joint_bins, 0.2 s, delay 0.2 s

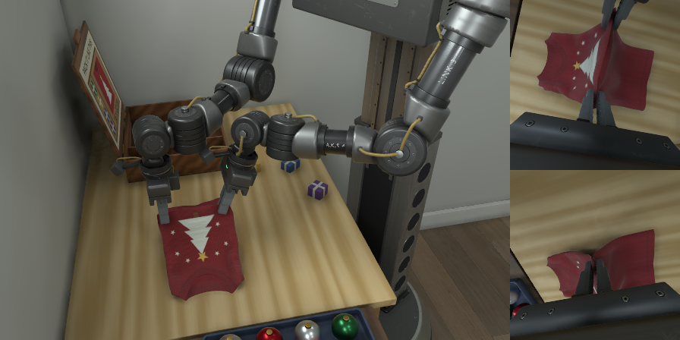R joints 24 -8 -12 67 38 -89 6, 550 -162 868, 3 5 -100, -50 -86 -5, 8. L joints 20 -4 -62 80 -5 -76 38, 432 -94 870, 35 -14 -93, -50 -86 -6, 8. Torso joints 944. Base. Camera 953 630 1610, -53 -62 -58, -75 67 -2

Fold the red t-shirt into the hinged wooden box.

128 129 127 129 128 127 128 15 128 128 129 129 128 127 127 17 128 128 128 128
